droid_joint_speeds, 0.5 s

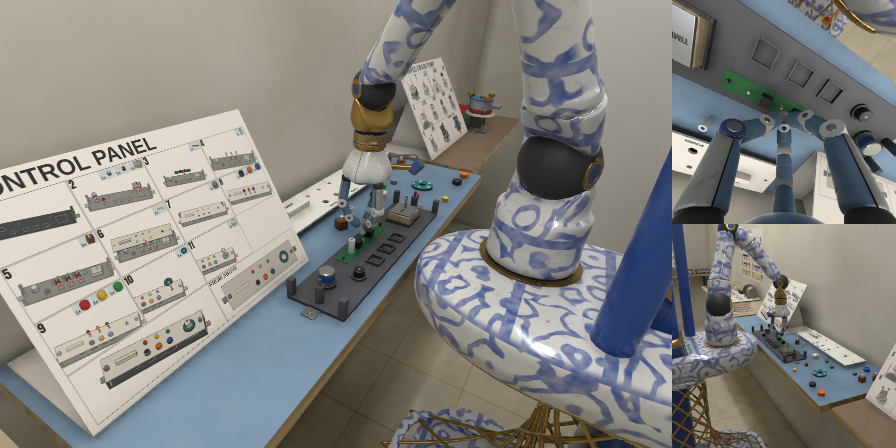R joints -64 23 -68 137 35 40 -119, 359 21 59, 0 1 -100, 2 100 1, 8, tips 0 -11 146, 10 6 146, -11 7 146. Torso joints 527. Base. Camera 57 663 433, 43 -76 -48, -86 -51 3

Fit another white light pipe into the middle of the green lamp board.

[0.08, 0.02, 0.07, 0.01, 0.05, -0.04, -0.09, 1.00, 0.000, 0.000, 0.000, 0.002, 0.001, 0.001, 0.001, -0.002, 0.000, 0.000, 0.000, 0.000, 0.000]
